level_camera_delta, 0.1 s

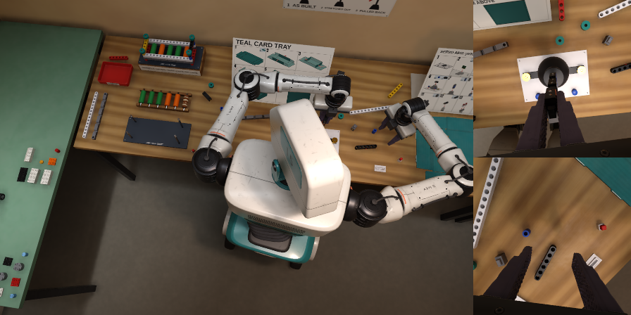R 565 1406 540, 0 100 0, 38 0 -93, 64. L 286 1291 565, -1 100 0, 99 1 -12, 15. Base. Camera 1524, -4 95 30, 100 4 0

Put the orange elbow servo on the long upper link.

R500499501 L503505500500502499492 B500500500
